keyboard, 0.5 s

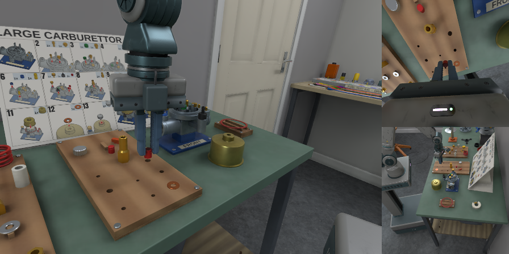R -61 175 348, 0 100 -1, 90 1 43, 12. Camera 243, 3 36 93, 100 -7 0

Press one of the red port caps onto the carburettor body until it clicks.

> d36 r42 w98 x12
